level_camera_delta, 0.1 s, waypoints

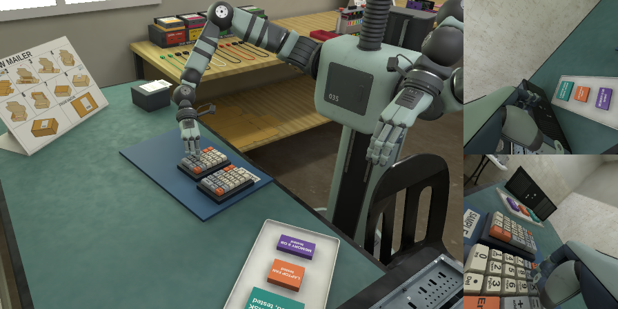R -94 626 944, 13 94 -31, 11 -32 -94, 0, tips 18 37 68, 14 41 105, 5 37 62, -9 33 56. L 299 376 609, 0 100 0, 74 0 67, 81, tips 13 10 103, 18 -89 104, 3 -89 105, -11 -90 102. Base. Camera 686, 1 55 84, 100 -2 0

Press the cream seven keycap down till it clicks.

R515500500500499500500t500501501i500500500m500500500r500500500 L500500500 B500500501
